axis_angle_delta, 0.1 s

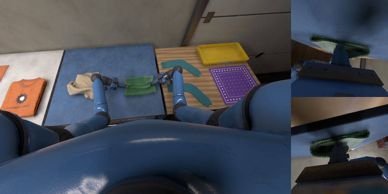R 517 -119 833, -3 78 -62, -100 -1 4, 3. L 514 131 833, -3 -78 -62, 100 -1 -4, 4. Base. Head -6 67. Camera 88 -6 1570, 38 -4 -92, -11 -99 0

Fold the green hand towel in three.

right position: 0.0 0.0 0.0; rotation: 0.04 -0.79 0.61 0.1; gripper: 2.5
left position: 0.0 0.0 0.0; gripper: 2.5
base: 0.0 0.0 0.0
